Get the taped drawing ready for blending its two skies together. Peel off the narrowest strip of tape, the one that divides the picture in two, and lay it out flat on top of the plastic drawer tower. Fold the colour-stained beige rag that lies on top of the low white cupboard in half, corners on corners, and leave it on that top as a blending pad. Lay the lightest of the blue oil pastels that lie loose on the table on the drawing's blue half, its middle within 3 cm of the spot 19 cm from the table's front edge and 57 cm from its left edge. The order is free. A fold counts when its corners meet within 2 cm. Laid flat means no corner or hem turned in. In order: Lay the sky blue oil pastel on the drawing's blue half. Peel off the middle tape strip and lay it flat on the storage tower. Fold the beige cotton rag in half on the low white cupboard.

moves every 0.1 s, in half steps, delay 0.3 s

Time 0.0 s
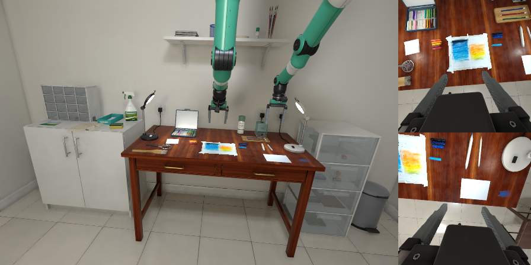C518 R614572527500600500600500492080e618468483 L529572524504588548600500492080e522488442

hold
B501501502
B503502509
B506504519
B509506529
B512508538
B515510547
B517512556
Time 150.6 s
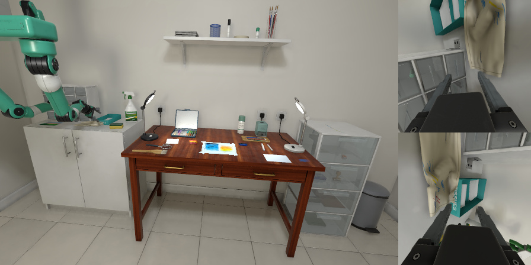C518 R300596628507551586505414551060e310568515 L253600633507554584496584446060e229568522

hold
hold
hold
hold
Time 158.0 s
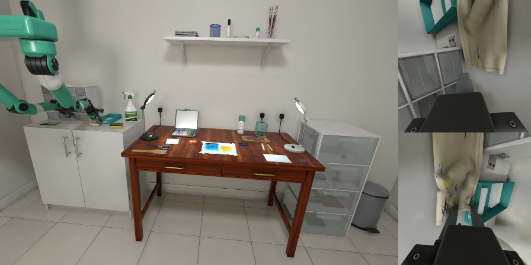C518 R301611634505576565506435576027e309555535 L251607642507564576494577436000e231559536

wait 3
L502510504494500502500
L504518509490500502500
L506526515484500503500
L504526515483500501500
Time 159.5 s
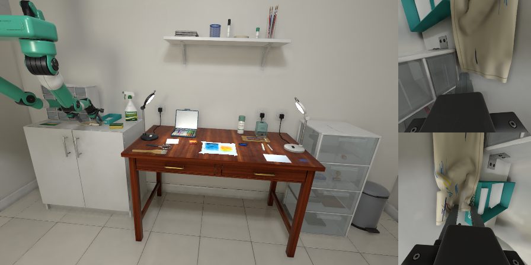C518 R300611634505576564506435576027e309554535 L252613645505573568494568427000e234550547

R499500498502500499500 L510496498
R500496496506500499500 L506492498
R499492494508500499500 L502488499503500501500
R499488494513500499500 L499486498504500500500
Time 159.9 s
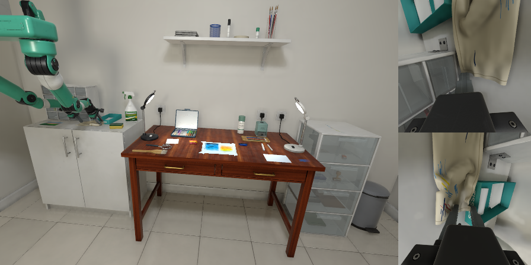C518 R300611634505577564506436576027e309554535 L254613645506574567494568427000e235549547

R499480492517500499500 L499480494511500500500
R498472490523500499532 L500472489514500498540
R497466484525500498500 L501470482517500499540
R498464481527500497500 L502468480519502498540
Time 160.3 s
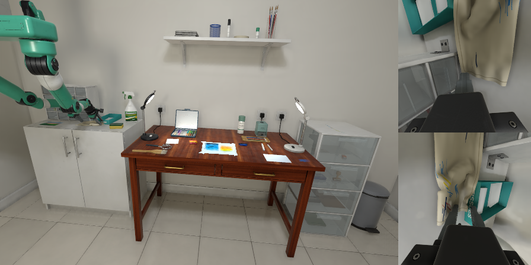C518 R301609633506573568506432573028e309558531 L254611644505573569493569428000e234551545

R499468483525500498500 L505468476520506496540
R499474483521500498500 L507468471520514496535
R497478482517500499500 L509470466520518496500
R496480480514500498500 L511472465520522496500
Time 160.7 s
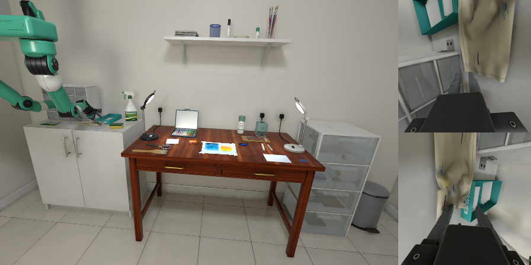C518 R300604631506563577505423563060e310564523 L254606642506566575494575434032e233559536

R496480480514500498500 L511472465520522496500
R495480478514500498500 L513472464522522495500
R495480478515500500500 L511472465522522495500
R496480480513500499500 L511474465520520496500
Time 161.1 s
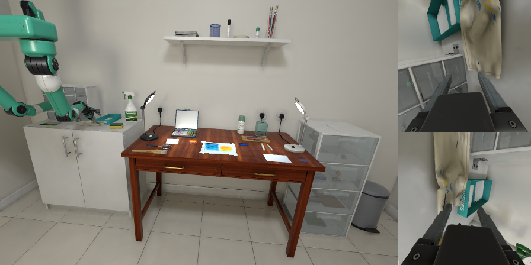C518 R300600628507556583504417555060e310567517 L256601636515557581490582444060e229566527

R496486486511500500500 L509480475514514496500
L505488487508508499500
hold
hold
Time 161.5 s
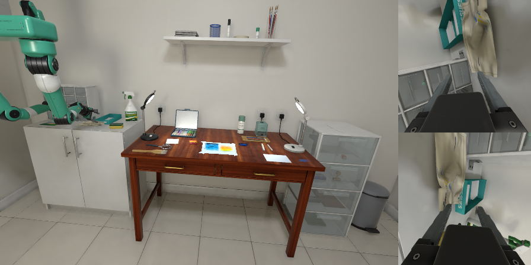C518 R299597624507549587504413549060e311569511 L258597631526547584486588455060e226570519

hold
hold
hold
hold
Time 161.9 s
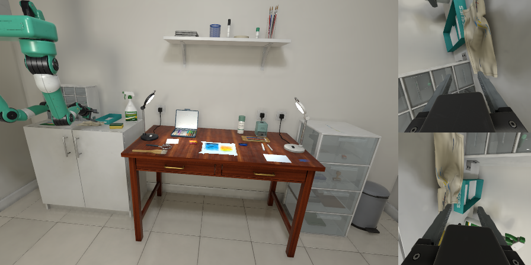C518 R299597624507547588504412547060e311570511 L258596630528545584485589457060e226570518

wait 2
R506506513494500501471
R509512527487500501500
R514516538483502501500
R513516540483500501500
R513516540483500501500
R512518538481500502500
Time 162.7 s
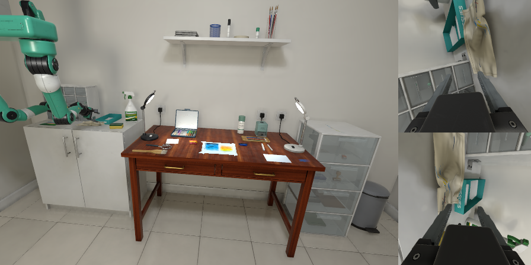C518 R300598627507551585504414551045e311568515 L258596630528545584485589457060e226570518

R510520537478500501500
R508522534477500501500
R506524530475500502500
R505526526473500503500
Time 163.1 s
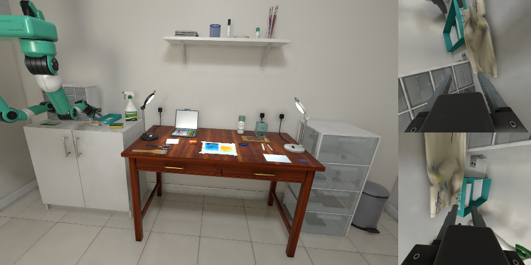C518 R302601633507560580505420560031e310563524 L258596630528545585485589457060e226570518

R502522521477500503500
R503518516481500502500
R501516513486500502500
R500516511487500501500
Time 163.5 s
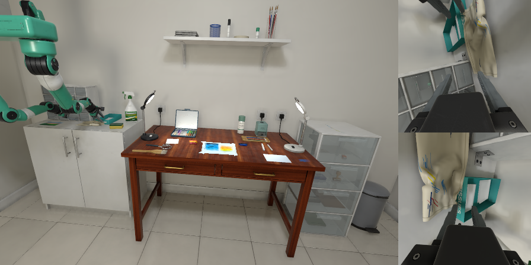C518 R303605638506570571506429570031e309555535 L258596630528545585485589457060e226570518

R500514511489500500500
R500514511489500500500
R501512508492500501500
R501512506492500501500
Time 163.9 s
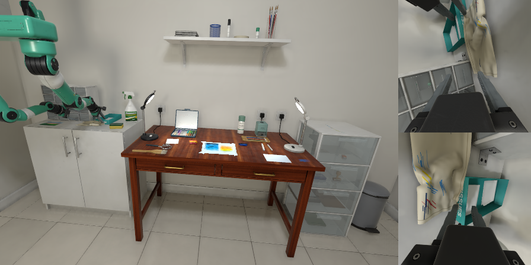C518 R303608640506576565506435575031e309549541 L258596630528545585485589457060e226570518

R502510504
R501510502496500500500
hold
hold
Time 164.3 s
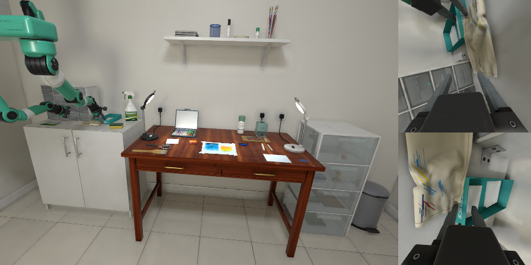C518 R303610641505579562506438578031e309542546 L258596630528545584485589457060e226570518

hold
hold
hold
hold
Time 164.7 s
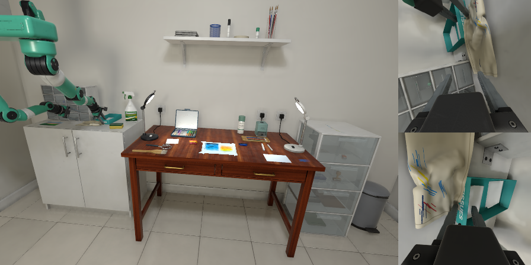C518 R303610641505579561506439579031e309540547 L258596630528545584485589457060e226570518

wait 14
R499498498
R498496496503500501500
R498494494
R498492494504500500500
R499490494506500499500
R499486494511500500500
R501484491513500499500
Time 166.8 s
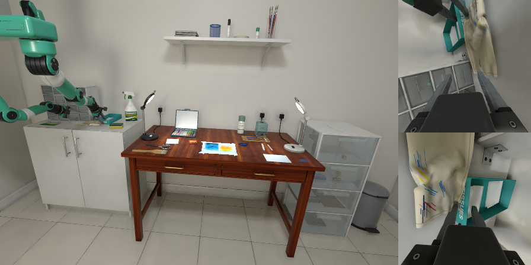C518 R303610641505579562507438578031e309544545 L258596630528545584485589457060e226570518

R498482490513500499500
R497478488516500497500
R496472486521500498529
R496470480525500498500
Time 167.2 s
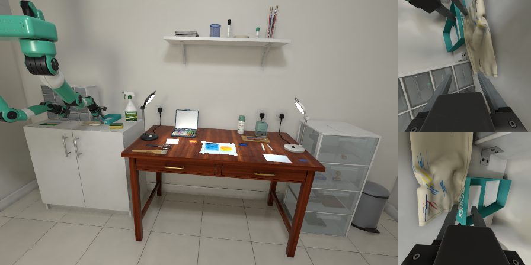C518 R303608640505575566506434575031e309550539 L258596630528545584485589457060e226570518

R496468476527500497500
R494470470525500498500
R492474466523500499500
R488478462522500499500
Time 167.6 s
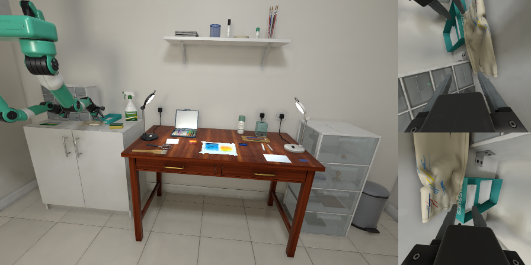C518 R302603637506566575505425566055e310558531 L258596630528545584485589457060e226570518

R488480457522500499500
R488482457521500498500
R488482457519500498500
R492488471514500498500
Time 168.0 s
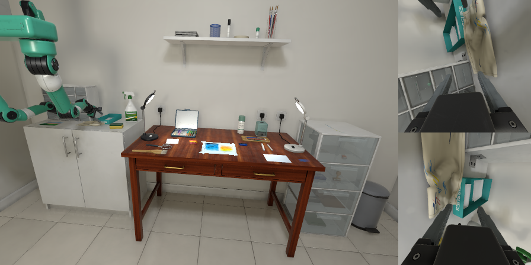C518 R301599632507557582505418557060e310565520 L258596630528545584485589457060e226570518

hold
R498498496
hold
hold
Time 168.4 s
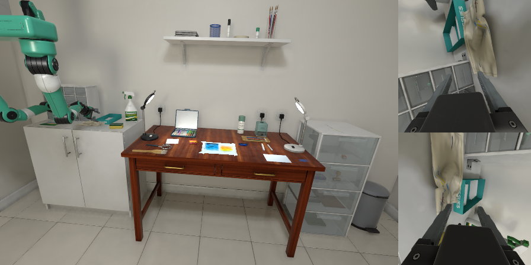C518 R299596625507549587504413549060e311569512 L258596630528545584485589457060e226570518

hold
R505504511504500500500
R508508525508500499500
R513510536513500499500
R513510540514500498500
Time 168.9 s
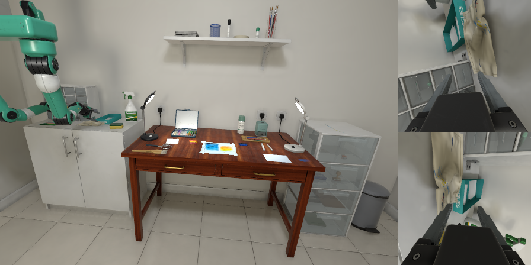C518 R299596625507548587504412548060e311569512 L258596630528545584485589457060e226570518

R513510540517500499500
R511512536514500498500
R509512531511500500500
R507512525506500499500
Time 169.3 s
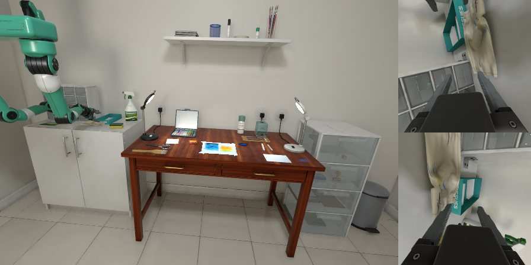C518 R301598631508542590504409542060e311567516 L258596630528545584485589457060e226570518

R505510522504500500500
R505512522
R505510522502500499500
R504510520502500499500
